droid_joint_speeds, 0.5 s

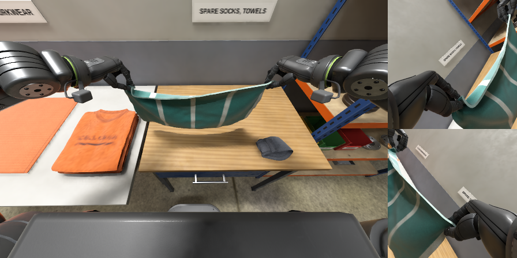R joints 82 86 -65 134 77 -45 27, 466 -226 1158, 37 21 -91, 78 46 42, 0, tips 14 32 105, 22 40 105, 6 39 106, -8 36 47, -18 35 42. L joints 126 81 -111 136 70 -42 39, 467 197 1158, 37 -21 -91, -78 45 -42, 0, tips 16 -26 105, 20 -40 105, 5 -37 104, -9 -36 47, -19 -35 43. Torso joints 743. Base. Head 0 55. Camera 128 0 1402, 57 0 -82, 0 -100 0

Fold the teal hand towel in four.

[-0.01, -0.04, -0.01, -0.04, -0.01, 0.00, -0.01, 1.00, 0.000, 0.000, 0.000, 0.000, 0.000, 0.000, 0.000, 0.000, 0.000, 0.000, 0.000, 0.000, 0.000, 0.000, 0.000, -0.02, -0.03, -0.01, -0.05, 0.00, 0.03, -0.01, 1.00, 0.000, 0.000, 0.000, 0.000, 0.000, 0.000, 0.000, 0.000, 0.000, 0.000, 0.000, 0.000, 0.000, 0.000, 0.000, 0.000, -0.227, -0.023, -0.020, 0.00, 0.00]
